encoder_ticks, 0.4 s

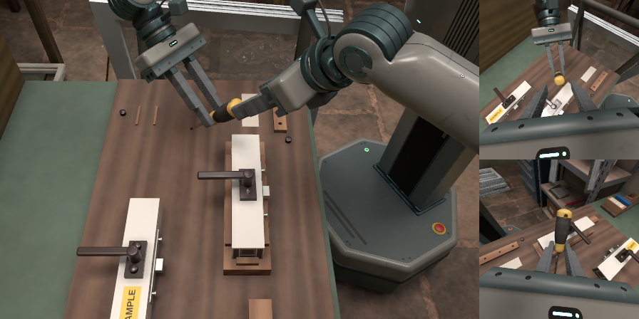R joints 102 29 -110 73 -28 68 95, 665 -52 177, -25 69 -68, 93 37 2, 26. L joints 105 38 -87 104 -73 60 -4, 632 36 282, 21 -59 -78, -94 -34 0, 60. Torso joints 637. Base. Camera 905 453 790, -30 -51 -80, -87 49 2
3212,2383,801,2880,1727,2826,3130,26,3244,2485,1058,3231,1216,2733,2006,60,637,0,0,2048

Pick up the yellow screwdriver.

3214,2384,802,2890,1737,2818,3153,17,3244,2485,1058,3231,1215,2733,2007,60,637,0,0,2048
